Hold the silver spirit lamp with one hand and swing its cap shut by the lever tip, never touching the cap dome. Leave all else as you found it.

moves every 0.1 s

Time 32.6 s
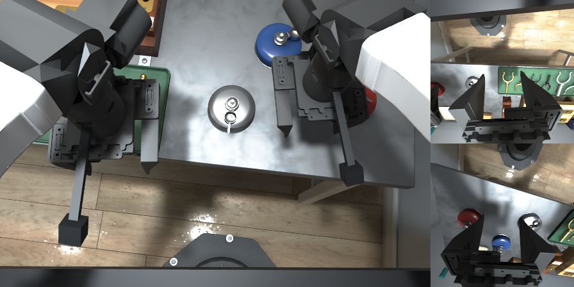C577 R535653290499600501400499500075 L467633272502600500400502501075

R500500500500500500460 L500500500500500500460
R498501503499505502500 L504501503502498497460
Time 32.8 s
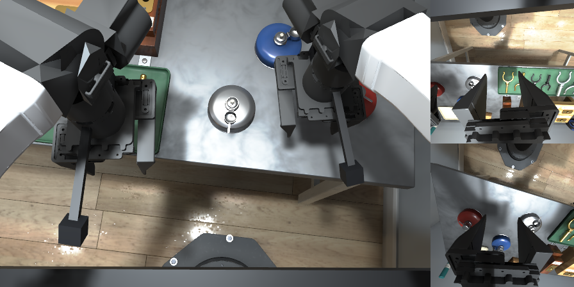C577 R535653290498600501400498501055 L467633272502600501400502501055

R495503508497512505500 L509502507504496491460
R491504514495519509500 L515506511506494486460
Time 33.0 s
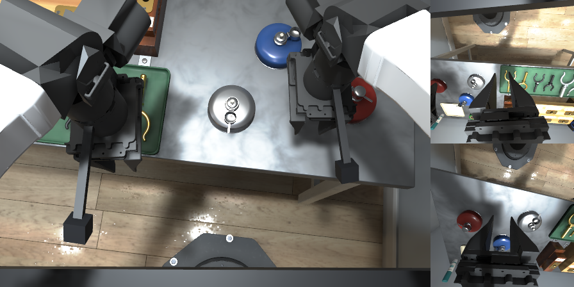C577 R534653292494600499401495510035 L469634274508600503400508498015

R489506519495524511500 L518508513507492483474
R489507520494526512500 L520510515508492481500
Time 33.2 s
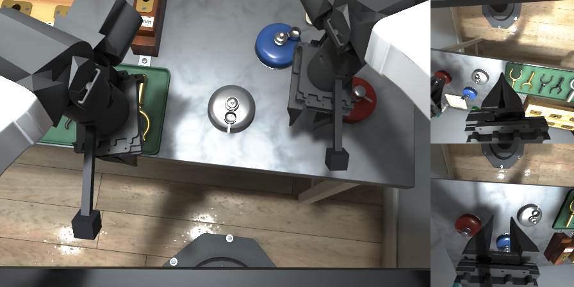C577 R532654295487599497404488527035 L473637277518598508402519494000

R488507520492528512500 L520512516509493480500
R487507520491528512500 L520515516509494479500
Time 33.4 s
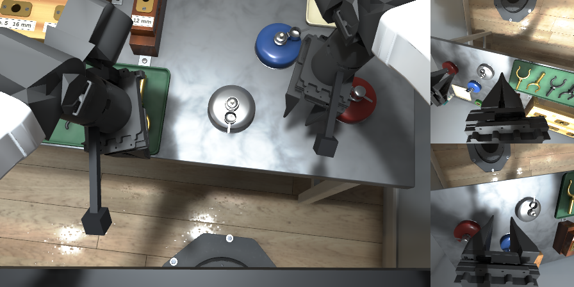C577 R530654297481598495410484540035 L476639279528595513405529492000

R487507520490528512500 L520516515508495479500
R488509518489527512500 L520519514507496480500
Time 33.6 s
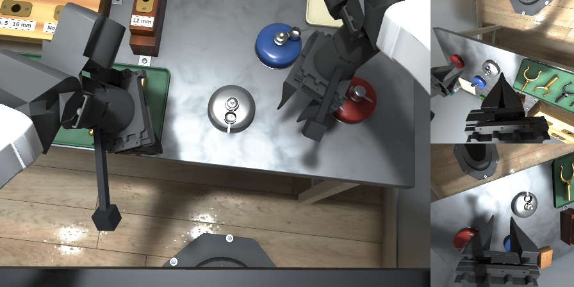C577 R527656301470595492423481561035 L480644283542588520411544490000

R489512516487527511500 L519523513505496481500
R489513514486527511500 L519524512505497481500
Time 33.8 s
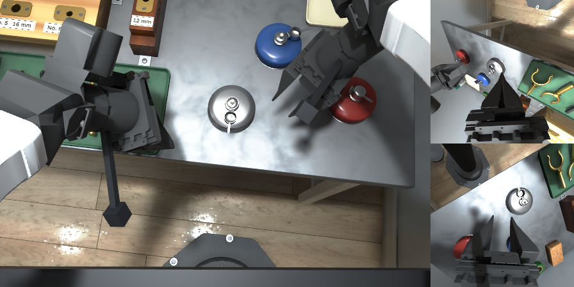C577 R525657304462592491437481575035 L484648285552582525417555490000

R490514513485526511500 L518523512505498481500
R490514512485524510500 L517523511505499482500
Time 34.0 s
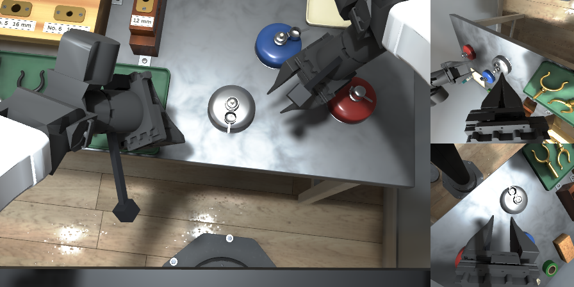C577 R523658307453588490452484586035 L488652289562573530425566493000

R490513511485522509500 L515523508504500484500
R490512508486520509500 L514521506503501486500
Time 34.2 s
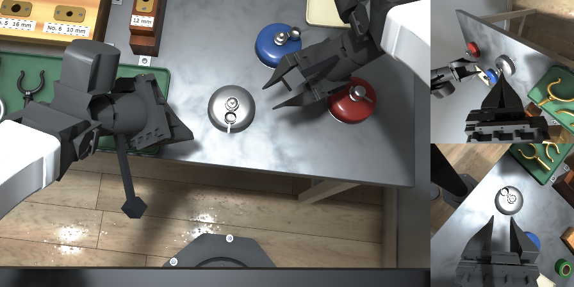C577 R521660309447584489465490593035 L491655290569565532432573496000

R491511507487518508500 L512518505503501488500
R492510506488515507500 L512515503502502489500
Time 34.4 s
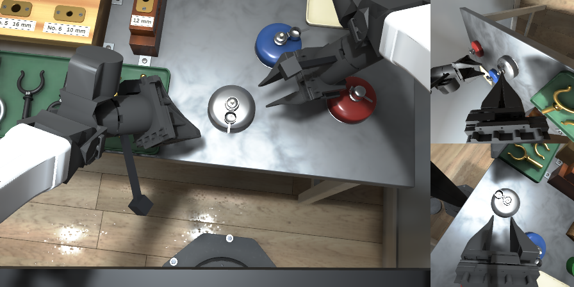C577 R519660310443581490474494596035 L493658292572560533436577498000

R492509504490512506500 L514512500501503491500
R494508502492509504500 L512509498500503494500
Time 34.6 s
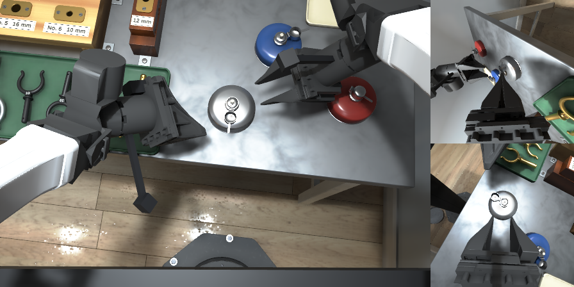C577 R517661311438578490483500599035 L496659293577554533442582502000

R498507500
L503505495
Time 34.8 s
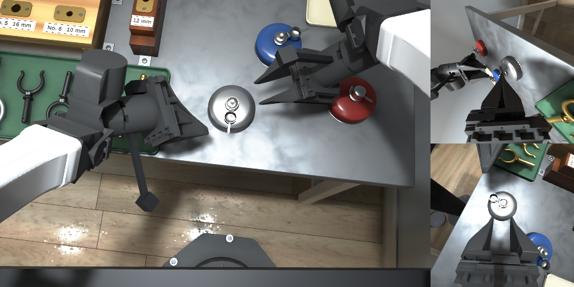C577 R517661311438578490486502599035 L497660293578553533443582502000

L502505494498501499500
hold
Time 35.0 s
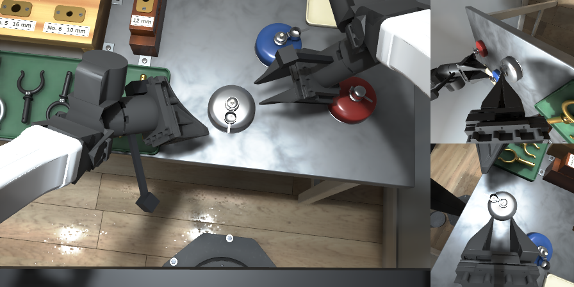C577 R517661311438578490486502599035 L497660293578553533443582502000

hold
R496509498498500500500 L502506496499500500500
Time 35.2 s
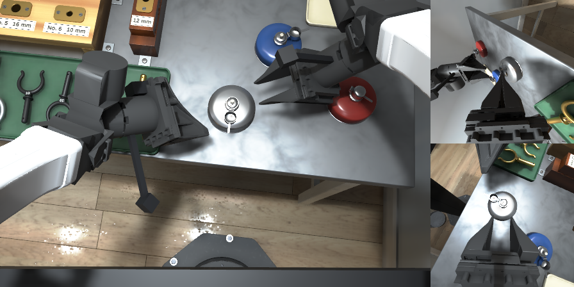C577 R517661311438578489485502599035 L497660292578553533443582502000

R490514496498500499500 L502510497499499501500
R488519496497501498500 L502513497
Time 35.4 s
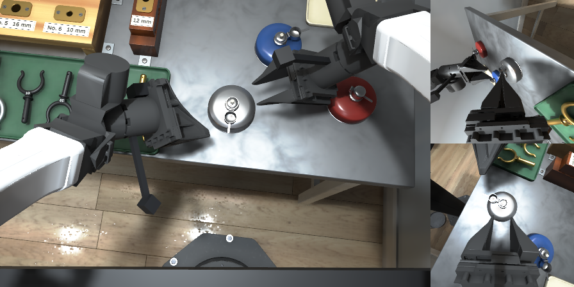C577 R515663311438578489486502599035 L497661292578554533443582502000

R487523496 L503514497
R490525496497500498500 L503514497500499500500
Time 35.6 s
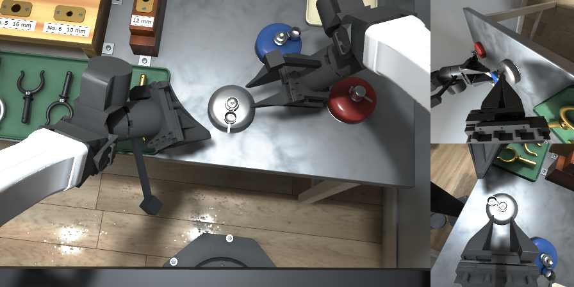C577 R513666310438578489486503599035 L498663292578554533443582502000

R493526496497500498500 L504515498
R496525496497501498500 L504515498
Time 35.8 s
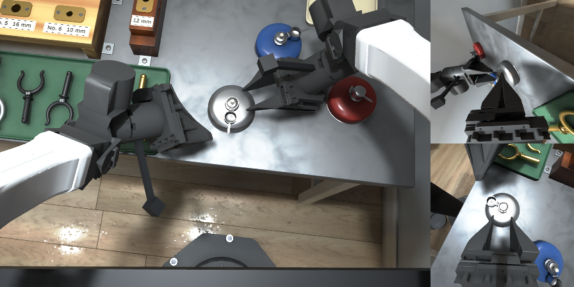C577 R512668310439578488486504599035 L498664292578553534443582503000

R498523497 L504515498
R500521497498500497500 L504514498
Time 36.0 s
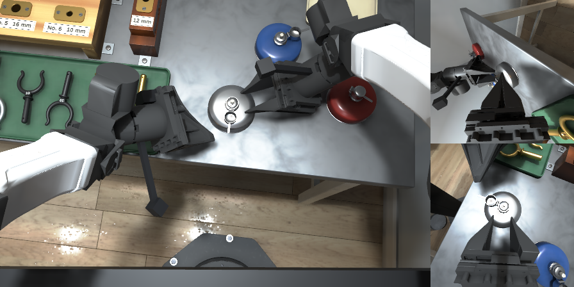C577 R511672310439578488487505599035 L499667292578553534443582503000

R502520496498500496500 L504514499
R507528493497500492500 L503512499
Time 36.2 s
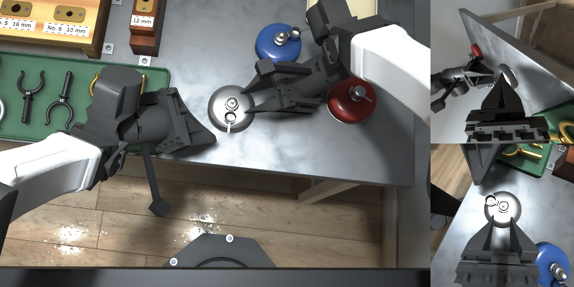C577 R511672310439578488487505599035 L500668292578553534443582503000

R513540489496500486496 L503510499
R521555484494500480500 L502508500
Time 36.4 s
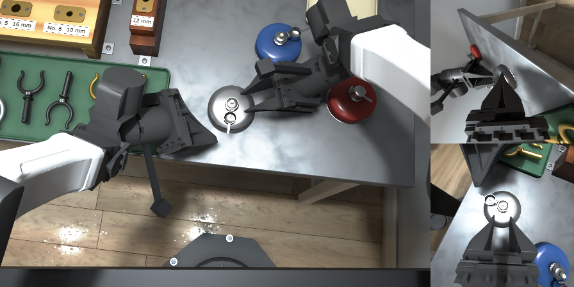C577 R511672310439579488487505599032 L501669291578553534443582502000

R530570479492500474500
R533575477492500471500 L501505500500498500500
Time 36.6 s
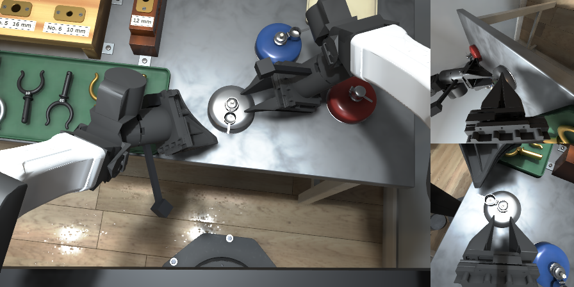C577 R512673310440579488487505599031 L501670291578553534443582502000

R533576476492500471495
hold
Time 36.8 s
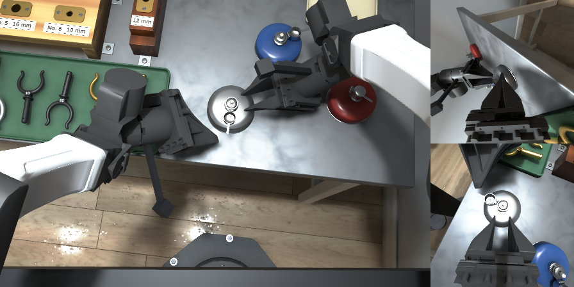C577 R512673310440579488487505599027 L501670292578552535443582503000

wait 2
L505504500
L511504502
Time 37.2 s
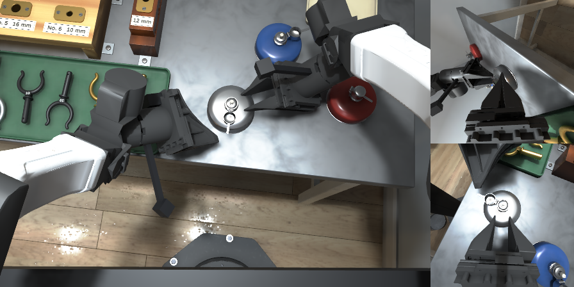C577 R512673310440579488487505599027 L501670292578553535443582502000

L514505504499500501500
L513504506499500501500
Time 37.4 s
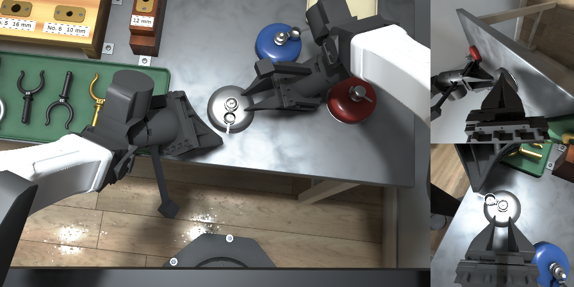C577 R512673310440579488487505599027 L504671291577554534443582502000

L510501507499499501500
L507498506
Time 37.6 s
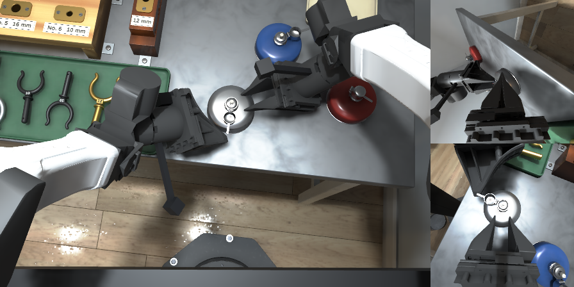C577 R512673310440579488487505599027 L505670292577554534443582502000

L505491505500499500500
L503485504501499500500
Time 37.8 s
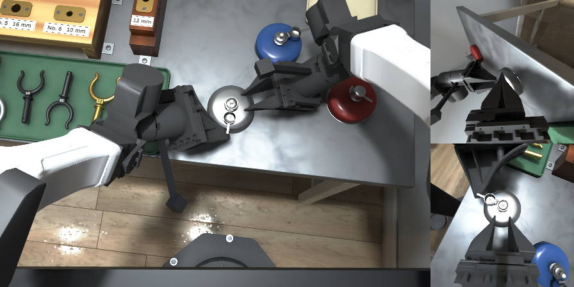C577 R512673310440579488487505599027 L506669293577553534443582502000

L502481503
L503477504
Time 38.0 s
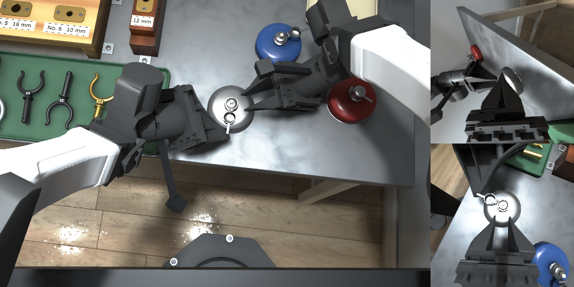C577 R512673310440579488487505599027 L506668293577554534442582501000

L503475507501500498500
L502475509501500497500
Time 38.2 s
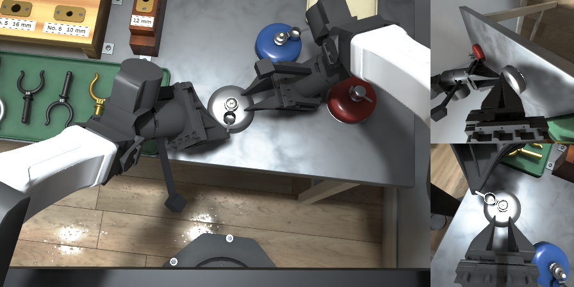C577 R512673310440579488487505599027 L506665294577555534442581501000

L502476510500500497500
L503478510500500498500
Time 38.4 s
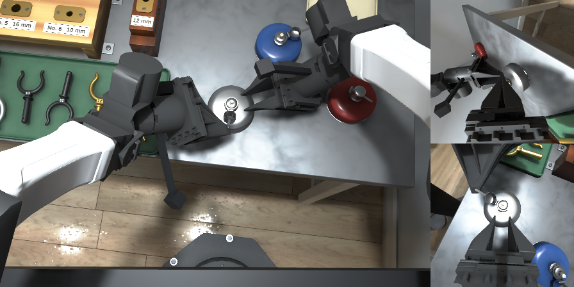C577 R512673310440579488487505599027 L506663294577554534442582500000

L502484510499500499500
L502490510499501499500
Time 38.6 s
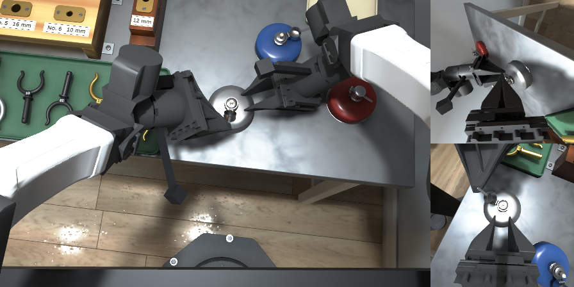C577 R512673310440579488487505599027 L506661296577555533442582499000

L502491512499501499500
L501491514
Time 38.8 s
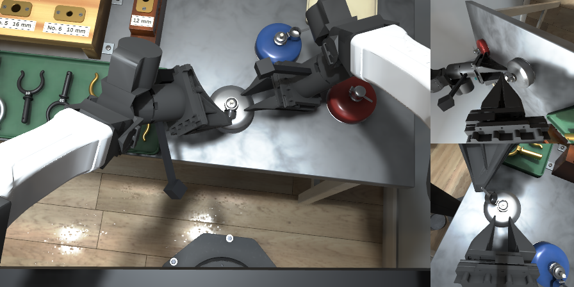C577 R512673310440579488487505599027 L506659298577554533443582499000

L500496513498501500500
L499500511
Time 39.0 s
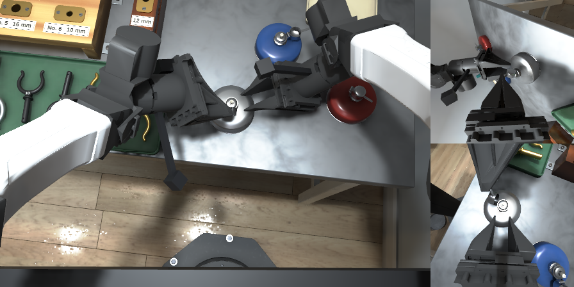C577 R512673310440579488487505599027 L506657301578554533443582500000

L499502511
L500502512497501500500
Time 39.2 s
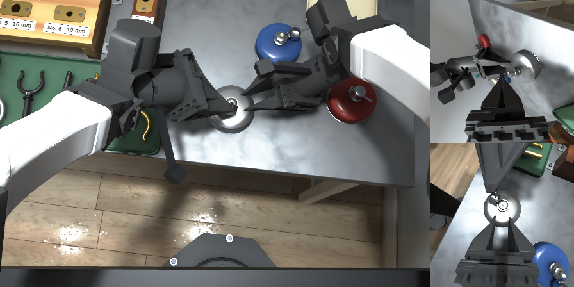C577 R512673310440579488487505599027 L506657302577555532443582499000

L501502513
L501503514
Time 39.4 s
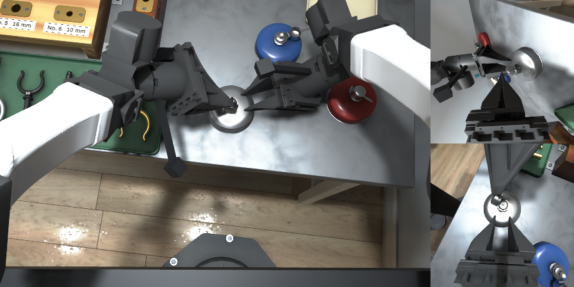C577 R512673310440579488487505599027 L506657305578555531443582498000

L501504513
L501506513498501500500
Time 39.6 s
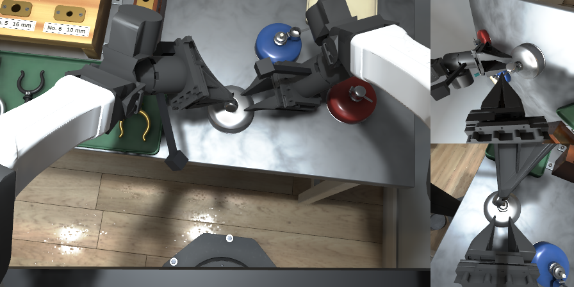C577 R512673310440579488487505599027 L507657308578555531443582498000

L502508512
L502510511497501500500
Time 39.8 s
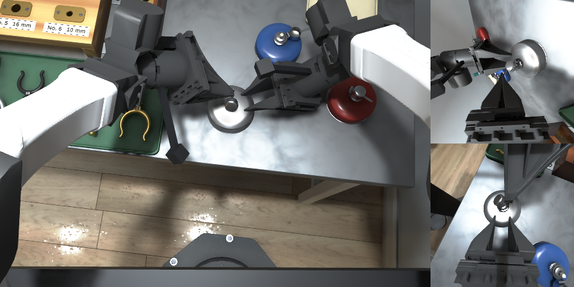C577 R512673310440579488487505599027 L507658310578555531443582497000

L501511510
L501511510
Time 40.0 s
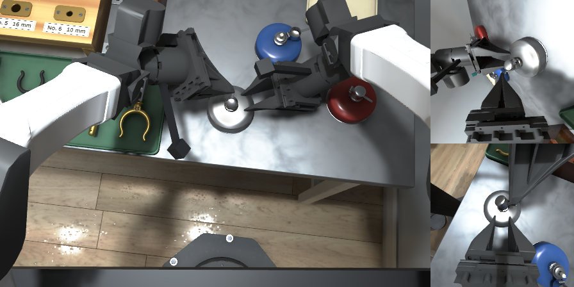C577 R512673310440579488487505599027 L507660312578555530443582496000

L501511510
L502510509500501499500
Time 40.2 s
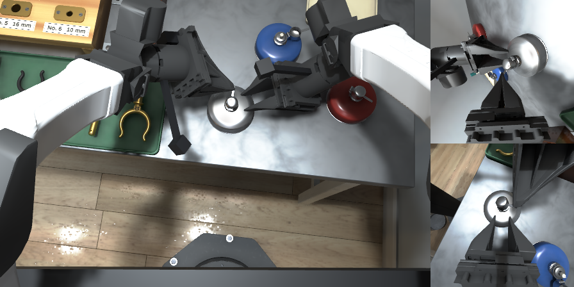C577 R512673310440579488487505599027 L507662314578555530443582496000

L501510507
L500510505
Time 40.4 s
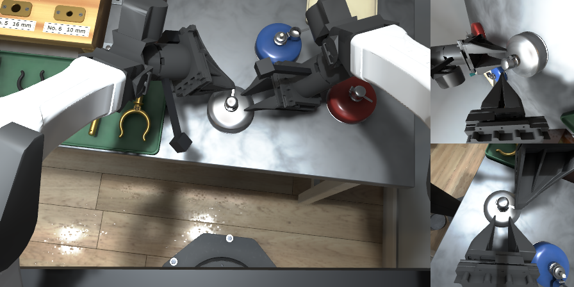C577 R512673310440579488487505599027 L508663315578555530443582496000

L499510504500500500500
L499510503500500501500
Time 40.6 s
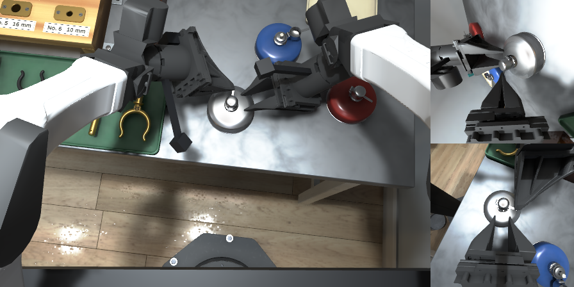C577 R512673310440579488487505599027 L507665315578556529443582495000

L499507503
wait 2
R524557481493500479500 L494494504501500500500
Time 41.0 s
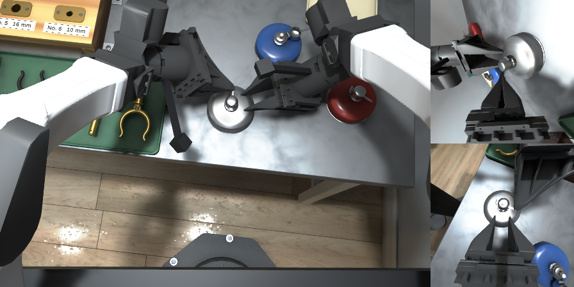C577 R512673310440579488487505599027 L508665315578556529443582495000

R515539486495500487503 L488483506
R507524490496500493500 L483475506501501500500
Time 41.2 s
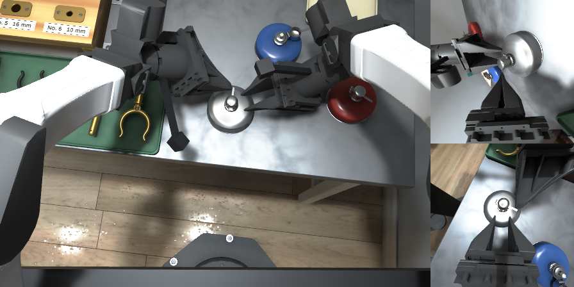C577 R512672310439579488487505599029 L505665315577557529442582494000

R502510495498500498500 L483468508
R509495500500500498500 L484463510
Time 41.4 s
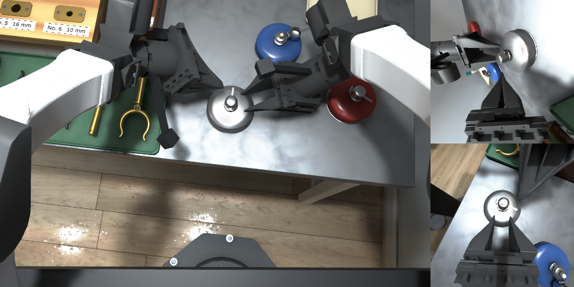C577 R511672310439578488487505599030 L502663316577558528442581493000

R518481505502500497507 L484461510
R523469507 L483463508
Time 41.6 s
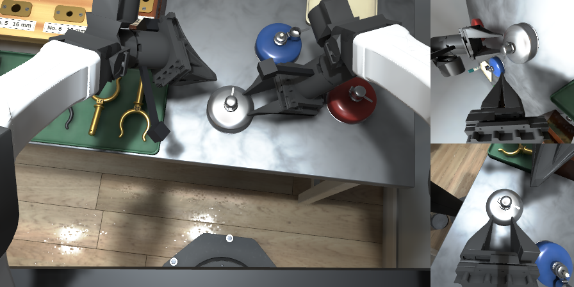C577 R514671309440579486487507599037 L499657317577557528442581494000

R524459512505501499519 L483466507503500498526
R523455512 L483468505
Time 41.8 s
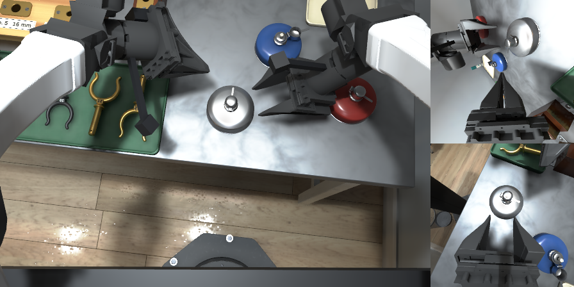C577 R518666310440579486487508599056 L495652319577556529442582495011

R523456510505500499519 L484468504502501499540
R521461507 L485469504502501499527
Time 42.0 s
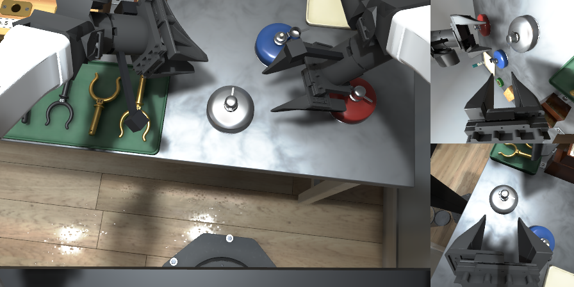C577 R523659312440579488488505599075 L492648319577557529442582494048

R520465505 L487469504503501499527
R518470504502500500500 L488472502
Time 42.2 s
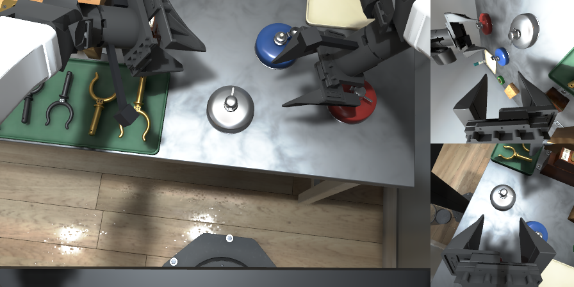C577 R526653313441580488487505599075 L489645320577557529442582494074

R516473504 L490474502
R510479503 L494479501
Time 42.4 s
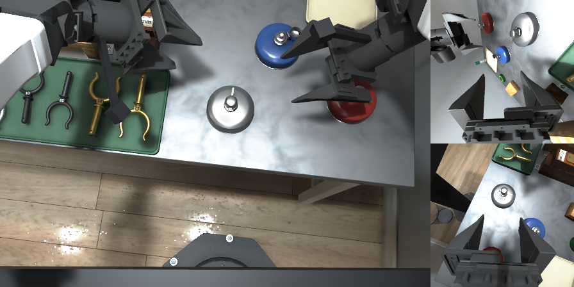C577 R529650313441579488487506599075 L487642320577557529442581494075

L497484501
hold
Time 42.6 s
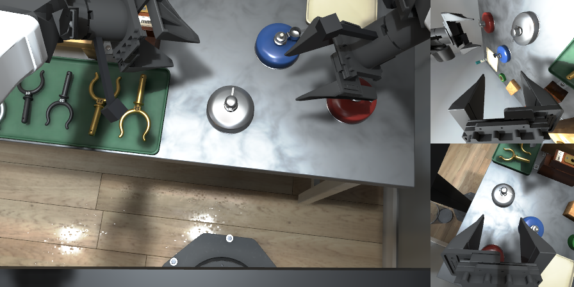C577 R530649313441579488488506599075 L487641320577557529442581494075

hold
R502489502
hold
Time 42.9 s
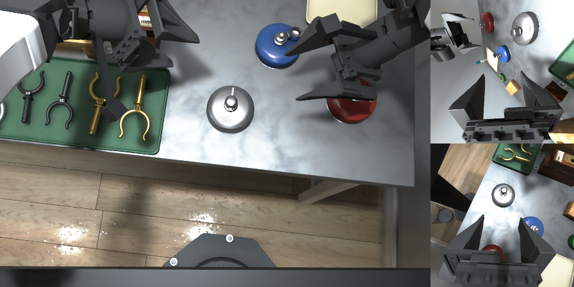C577 R530649313441579488488506599075 L487641320577557529442581494075

hold
R502490502
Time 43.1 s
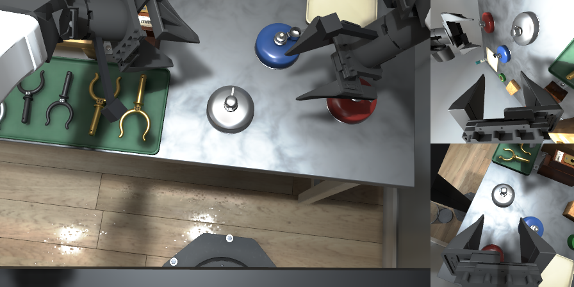C577 R530649313441579488488506599075 L487641320577557529442581494075

hold
hold
